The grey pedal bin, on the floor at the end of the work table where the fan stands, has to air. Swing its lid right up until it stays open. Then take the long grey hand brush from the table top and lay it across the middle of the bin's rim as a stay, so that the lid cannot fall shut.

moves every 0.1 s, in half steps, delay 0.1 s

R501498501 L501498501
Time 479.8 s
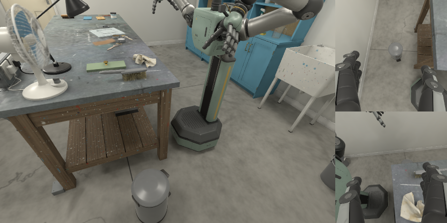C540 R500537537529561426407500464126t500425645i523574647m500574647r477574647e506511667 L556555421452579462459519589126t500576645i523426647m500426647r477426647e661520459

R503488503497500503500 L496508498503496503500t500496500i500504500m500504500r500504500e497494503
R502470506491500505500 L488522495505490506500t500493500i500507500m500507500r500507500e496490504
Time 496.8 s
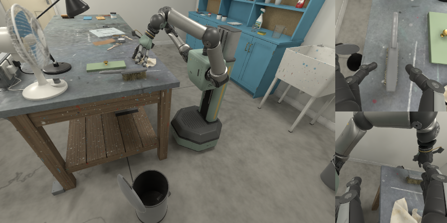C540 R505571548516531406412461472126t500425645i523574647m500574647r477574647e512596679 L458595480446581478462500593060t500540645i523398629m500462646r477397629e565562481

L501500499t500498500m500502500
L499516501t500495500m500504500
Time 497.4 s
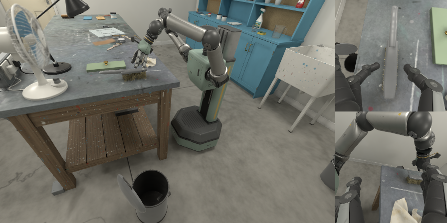C540 R505571548516531406412461472126t500425645i523574647m500574647r477574647e512596679 L455604480445581478463500593051t500537645i523397629m500467646r477398630e565564477

L476540492m500502500
L488520495t500495500i500499499m500504500
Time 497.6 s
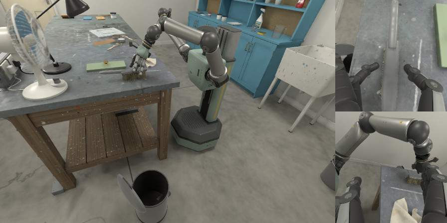C540 R504571548516531406412461472126t500425645i523574647m500574647r477574647e512596679 L452610479445581479463500593052t500536645i523399631m500467646r477401633e563566475

L497506497m500504500
Lt500495500m500505500
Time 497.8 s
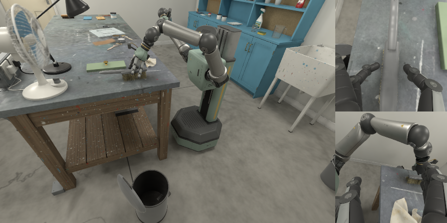C540 R504571548516531406412461472126t500425645i523574647m500574647r477574647e512596679 L451611479445581478463500593048t500535645i523399631m500469646r477402633e561567474

Lt500495500m500504500
L501500499t500495500m500505500
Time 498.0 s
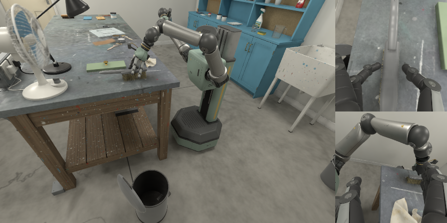C540 R505571548516531406412461472126t500425645i523574647m500574647r477574647e512596679 L451612479445581479463499593043t500532645i523399631m500471646r477402633e561567474

Lt500495500m500504500
L501500499t500495500m500504500
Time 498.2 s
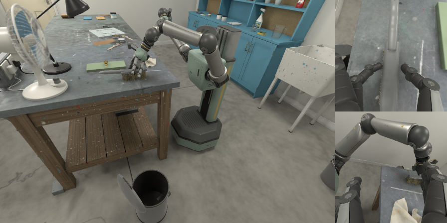C540 R505571548516531406412461472126t500425645i523574647m500574647r477574647e512596679 L451612479445581479463499593038t500530645i523399631m500474646r477402633e561567474

Lt500495500m500504500
Lt500495500m500501500
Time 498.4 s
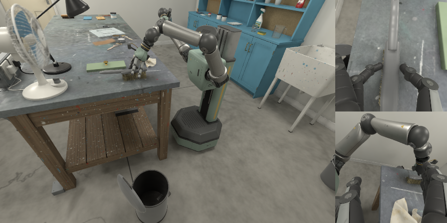C540 R505571548516531406412461472126t500425645i523574647m500574647r477574647e512596679 L451612479445581479463499593034t500527645i523399631m500475646r477402633e561567474

Lt500496499m500507498
Lt500488496i500501501m500521493r500498498
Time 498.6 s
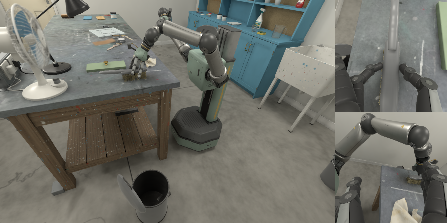C540 R505571548516531406412461472126t500425645i523574647m500574647r477574647e512596679 L451612479445581479463499593033t500526645i523399631m500475647r477402633e561567474

Lt500480492i500504503m500533485r500501501
Lt500477490i500507506m500535483r500504503
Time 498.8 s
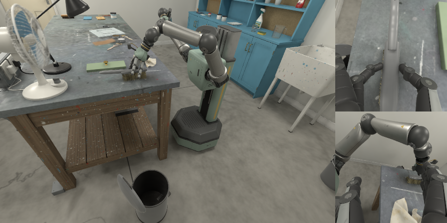C540 R505571548516531406412461472126t500425645i523574647m500574647r477574647e512596679 L451612479445581479463499593031t500525645i523400631m500476646r477403634e561567474

Lt500476490i500507506m500536483r500505504
L504498499i500506505r500505504
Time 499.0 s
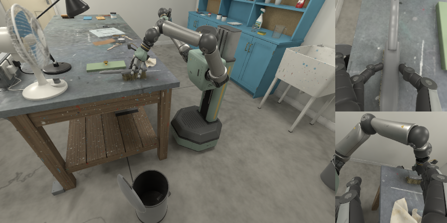C540 R505571548516531406412461472126t500425645i523574647m500574647r477574647e512596679 L451612479445581479463499593029t500524644i523404635m500477646r477405636e561567474

Lt500477491i500506504r500506504
Lr500504502
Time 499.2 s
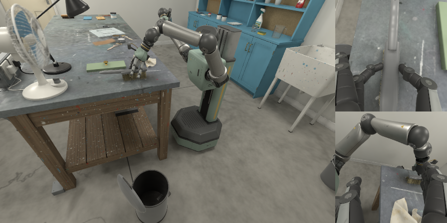C540 R505571548516531406412461472126t500425645i523574647m500574647r477574647e512596679 L451612479445581479463500593029t500524644i523408638m500477646r477408638e561567474

hold
Li500504502r500504502
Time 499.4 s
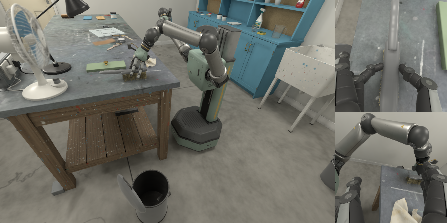C540 R505571548516531406412461472126t500425645i523574647m500574647r477574647e512596679 L451612479445581479463499593029t500524644i523411640m500477646r477412640e561567474

Li500505503r500507504
L504490499
L504472499i500505503r500506503
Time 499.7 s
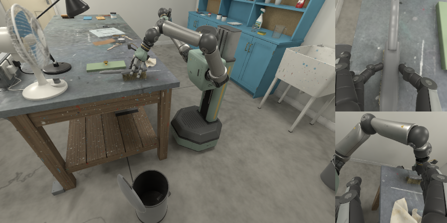C540 R505571548516531406412461472126t500425645i523574647m500574647r477574647e512596679 L451612479445581479463499593029t500524644i523413641m500477646r477414641e561567474

L506448489499498501500
L513432475499496501500
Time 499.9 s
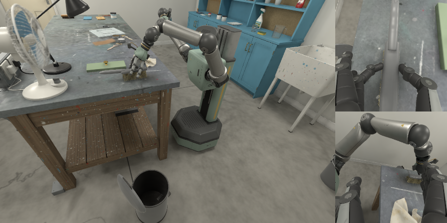C540 R504571548516531406412461472126t500425645i523574647m500574647r477574647e512596679 L451610478445581479463499593029t500524644i523416642m500477646r477418643e561567475

L523440453497494503500r500503501
L535466426497490505500
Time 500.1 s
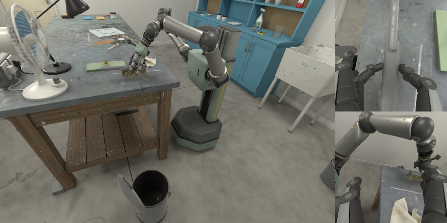C540 R505571548516531406412461472126t500425645i523574647m500574647r477574647e512596679 L452603476445581477462500592029t500524644i523418644m500477646r477420644e562565478

L542490406497488505500
L543500400497486505500
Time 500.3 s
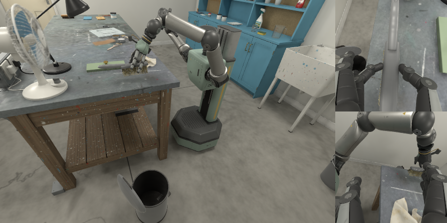C540 R505571548516531406412461472126t500425645i523574647m500574647r477574647e512596679 L455599468445579474458500591029t500524644i523418644m500477646r477422645e565564475

L541504402497486505500
L542504403497486505500
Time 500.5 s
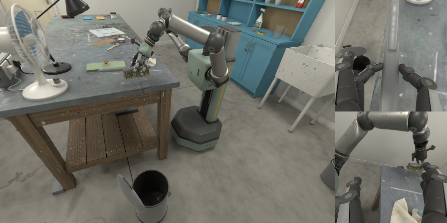C540 R505571548516531406412461472126t500425645i523574647m500574647r477574647e512596679 L460599457445578471454501589029t500524644i523418644m500477646r477422645e570565470

L542506403497486505500e541510458
L542506403497486505500
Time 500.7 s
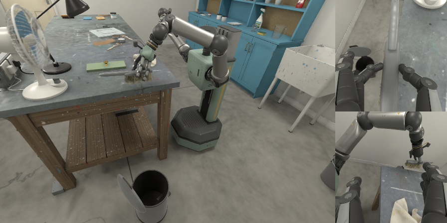C540 R505571548516531406412461472126t500425645i523574647m500574647r477574647e512596679 L464600446445576467449500586029t500524644i523418644m500477646r477422645e574566464

L544506402494486505500
L544510405496486504500
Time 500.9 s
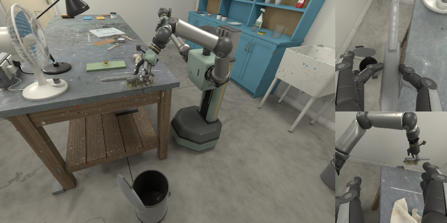C540 R505571548516531406412461472126t500425645i523574647m500574647r477574647e512596679 L468601435445575463445500583029t500524644i523418644m500477646r477422645e579568460

L544514405497484505500
L542520406498482504500e519532459
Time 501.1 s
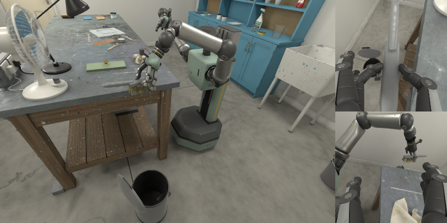C540 R505571548516531406412461472126t500425645i523574647m500574647r477574647e512596679 L473602425446573459440501580029t500524644i523418644m500477646r477422645e583570455

L542532409500478503500e512536460
L537544416500476503500
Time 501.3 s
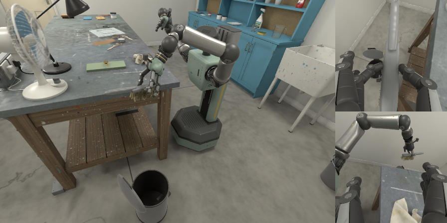C540 R505571548516531406412461472126t500425645i523574647m500574647r477574647e512596679 L477604414448572455435500576029t500524644i523418644m500477646r477422645e586573451

L534554424500474500500
L534564433501472499500
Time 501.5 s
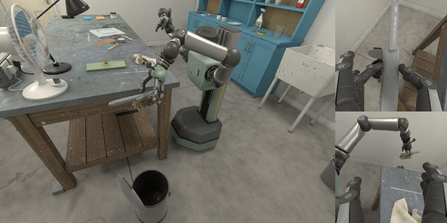C540 R505571547516531406412461472126t500425645i523574647m500574647r477574647e512596679 L482610404451572451428499570029t500524644i523418644m500477646r477422645e587577447

L530578444503470497500
L525590456506468498500
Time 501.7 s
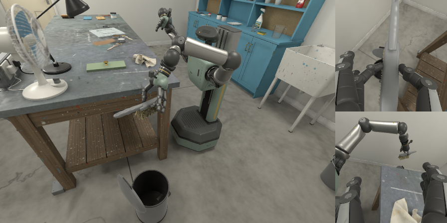C540 R505571548516531406412461472126t500425645i523574647m500574647r477574647e512596679 L485617396457573446422499562029t500524644i523418644m500477646r477422645e587580444

L519596470507468496500
L514596480509468495500
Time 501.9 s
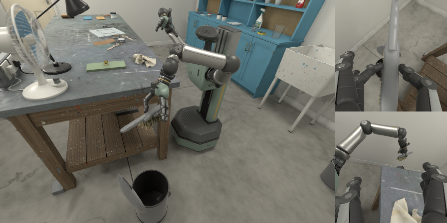C540 R505571547516531406412461472126t500425645i523574647m500574647r477574647e512596679 L488627391465575443415499552029t500524644i523418644m500477646r477422645e585583442

L512600487509468495500e452524497
L512600489509470495500e452526497
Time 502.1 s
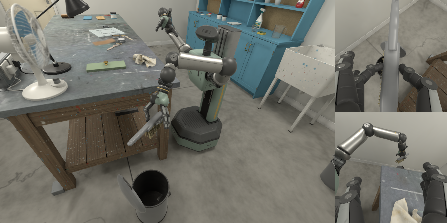C540 R505571547516531406412461472126t500425645i523574647m500574647r477574647e512596679 L490638388473577442409499541029t500524644i523418644m500477646r477422645e581586440

L512604489509472495500e451534496
L509602492506474495500
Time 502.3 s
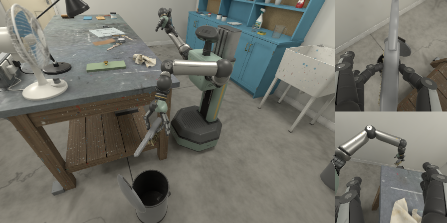C540 R505571548516531406412461472126t500425645i523574647m500574647r477574647e512596679 L491650387481580442405500530029t500524644i523418644m500477646r477422645e576589440

L507602493504478496500
L506602495506480498500
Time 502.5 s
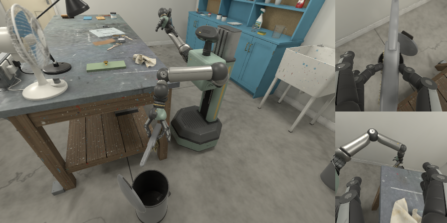C540 R505571547516531406412461472126t500425645i523574647m500574647r477574647e512596679 L492665385491582443402502519029t500524644i523418644m500477646r477422645e569595439

L504602496504484499500
L504604499501486499500e465564485
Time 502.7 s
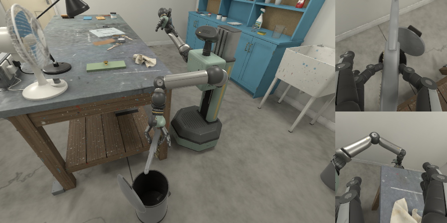C540 R505571547516531406412461472126t500425645i523574647m500574647r477574647e512596679 L493673385494583444401502513029t500524644i523418644m500477646r477422645e567598438

L503598500501488499500e469562490
L503594500501492499500e474560491
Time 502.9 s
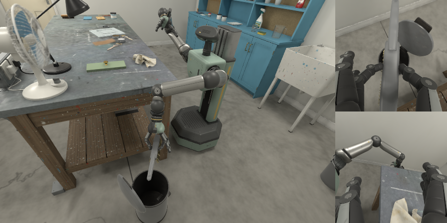C540 R505571548516531406412461472126t500425645i523574647m500574647r477574647e512596679 L493685384498583444400502508029t500524644i523418644m500477646r477422645e563605437

L501572501500494500500e482554492
L501550501
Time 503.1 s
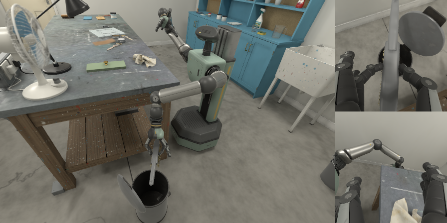C540 R505571547516531406412461472126t500425645i523574647m500574647r477574647e512596679 L493696384500584445400503504029t500524644i523418644m500477646r477422645e560611436

L501526501
L501508501
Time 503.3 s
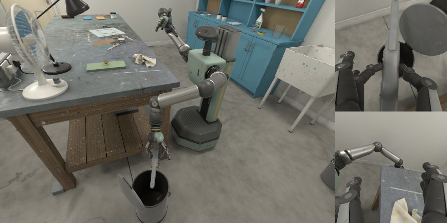C540 R505571547516532406412461472126t500425645i523574647m500574647r477574647e512596679 L493702384501583445400503502029t500524644i523418644m500477646r477422645e559616435

L501498501
L501496501500498500500
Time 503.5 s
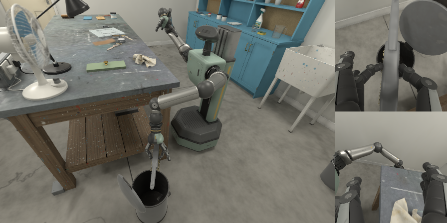C540 R505571547516531406412461472126t500425645i523574647m500574647r477574647e512596679 L493704384501583445400503502029t500524644i523418644m500477646r477422645e559616435

hold
hold
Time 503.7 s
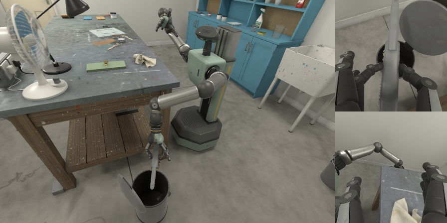C540 R505571548516531406412461472126t500425645i523574647m500574647r477574647e512596679 L493704384502583445400503502029t500524644i523418644m500477646r477422645e559616435

R503502503 L501500501
R504514502e499514499 L501510501e499514501
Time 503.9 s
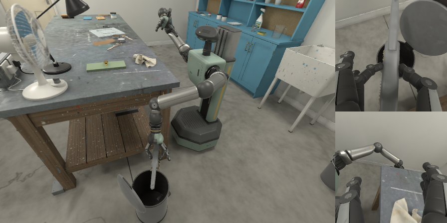C540 R505571548516531406412461472126t500425645i523574647m500574647r477574647e512596679 L493704384502584445400503501029t500524644i523418644m500477646r477422645e559616435

R503530500e497530497 L501526501e499532501
R500544500e499542499 L501542501e499544501
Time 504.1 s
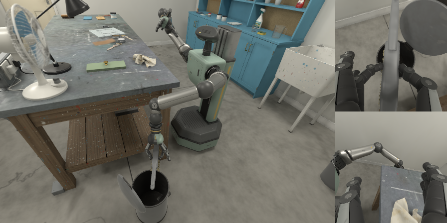C540 R505573548516531406412461472126t500425645i523574647m500574647r477574647e512597679 L493705384502584445400503502029t500524644i523418644m500477646r477422645e559617435

R501552501e499548501 L501550501e496548501
R503546503e497546500 L501544501e497546500
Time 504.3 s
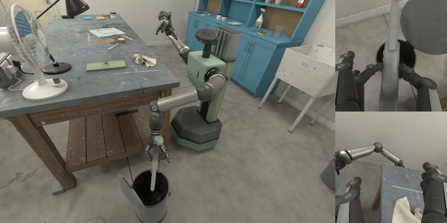C540 R505578547516532406412461472126t500425645i523574647m500574647r477574647e512602679 L493710384502584445400503502029t500524644i523418644m500477646r477422645e559622435

R503538503e497540497 L501536501e499542501
R501536501e499538499 L501534501e499540501
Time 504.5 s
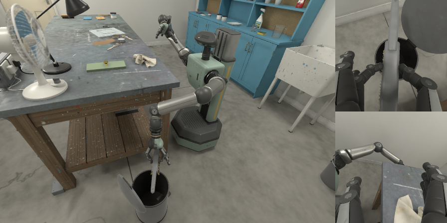C540 R505583548516531406412461472126t500425645i523574647m500574647r477574647e511607680 L493716384502584445400503502029t500524644i523418644m500477646r477422645e558627435

R503538500e499538499 L501536501e499540501
R501538501e499538499 L501534501e499540501
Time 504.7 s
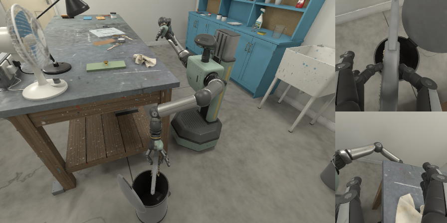C540 R505587548516531406412461472126t500425645i523574647m500574647r477574647e511611680 L493720384502584445400503502029t500524644i523418644m500477646r477422645e559632435

R501538501e499538499 L500534500e499540501
R503530503e499536496 L500530500e499536501
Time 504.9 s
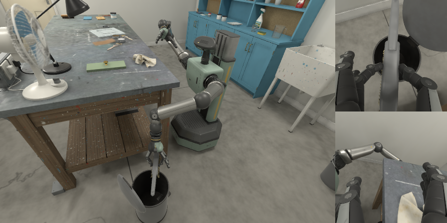C540 R505592547516531406412461472126t500425645i523574647m500574647r477574647e511615680 L493724384502584445400503502029t500524644i523418644m500477646r477422645e559636435

R504518502e500526494 L501516501e500526503
R501504501
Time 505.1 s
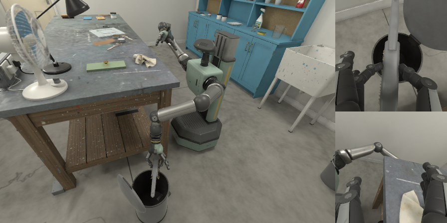C540 R505596548516531406412461472126t500425645i523574647m500574647r477574647e511620680 L493728384502584445400503502029t500524644i523418644m500477646r477422645e558640435

R501498501
hold
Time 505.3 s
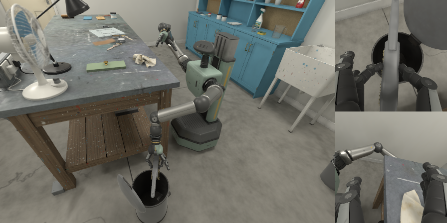C540 R505596548516531406412461472126t500425645i523574647m500574647r477574647e512621679 L493729384502583445400503502029t500524644i523418644m500477646r477422645e559641435

hold
hold
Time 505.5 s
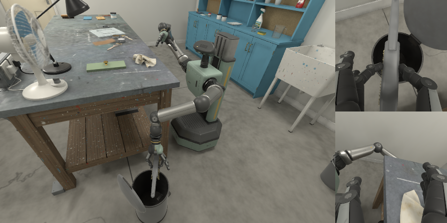C540 R505596548516531406412461472126t500425645i523574647m500574647r477574647e512621679 L493728384502584445400503502029t500524644i523418644m500477646r477422645e559641435

L496510498503500500500
L489526494507500502500
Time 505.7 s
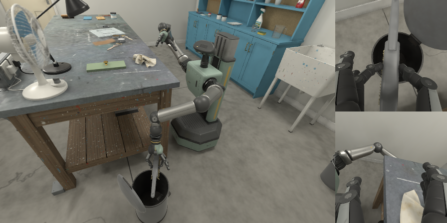C540 R505596548516531406412461472126t500425645i523574647m500574647r477574647e512621679 L493728384502584445400503502029t500524644i523418644m500477646r477422645e559641435

L482544489513500502500e480546502
L478556487515500502500
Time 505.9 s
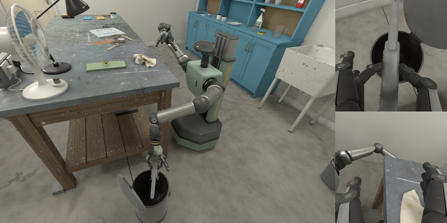C540 R505596548516531406412461472126t500425645i523574647m500574647r477574647e512621679 L492731384502585447400503502029t500524644i523418644m500477646r477422645e557643436

L478564485517500501500e464566513
L477560486515500502500
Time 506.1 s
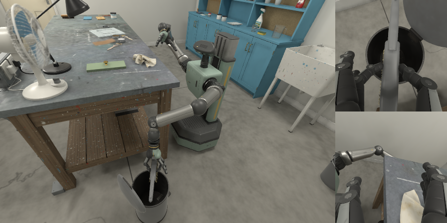C540 R505596548516531406412461472126t500425645i523574647m500574647r477574647e512621679 L490738382501588453400502501029t500524644i523418644m500477646r477422645e555649436

L485552492513500502500
L492542497
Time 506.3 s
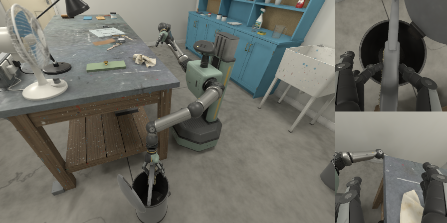C540 R505596547516532406412461472126t500425645i523574647m500574647r477574647e512621679 L487745381501591458400502501029t500524644i523418644m500477646r477422645e550656438

L499530499501500501500
L499522501
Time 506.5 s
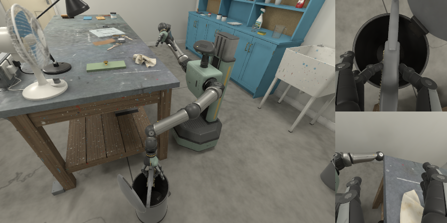C540 R505596547516531406412461472126t500425645i523574647m500574647r477574647e512621679 L486750380501592461400501501029t500524644i523418644m500477646r477422645e548660440

L500518500
L501516501
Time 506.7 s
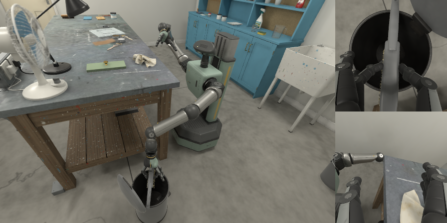C540 R505596547516531406412461472126t500425645i523574647m500574647r477574647e512621679 L486753380500592461400501501029t500524644i523418644m500477646r477422645e547662440

hold
L501502501
